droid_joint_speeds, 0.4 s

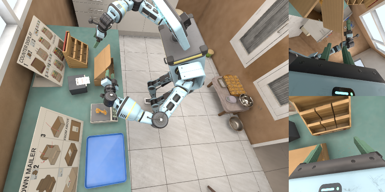R joints 137 34 -107 86 -98 68 54, 667 -197 163, 46 0 -89, 1 -100 1, 104. L joints 98 50 -67 86 -27 60 50, 561 145 205, -2 -99 -15, 63 -13 77, 35. Torso joints 379. Base. Camera 553 722 987, -22 -44 -87, -97 13 18

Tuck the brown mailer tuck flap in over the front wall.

[-0.01, 0.00, 0.00, 0.00, 0.00, -0.01, 0.00, 0.05, -0.22, -0.21, 0.12, -0.35, 0.60, 0.27, -0.02, 0.68, 0.004, 0.000, 0.000, 0.000]
